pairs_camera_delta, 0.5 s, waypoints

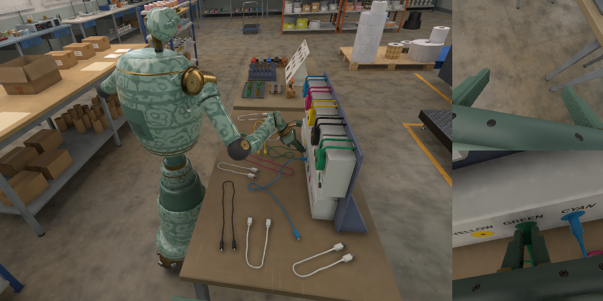R 372 -8 1262, 69 65 32, -16 57 -80, 13. L -380 -443 1742, 46 30 84, 77 34 -54, 110. Base. Camera 1674, -5 -81 -58

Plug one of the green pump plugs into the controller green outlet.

R: position x=+10 y=-1 z=-1 rotation rx=+0.1 ry=+0.4 rz=-0.5 grip=-13 | L: position x=+1 y=+0 z=+0 rotation rx=+0.0 ry=+0.0 rz=+0.1 | base forward=+0 left=+0 turn_left=+0.1
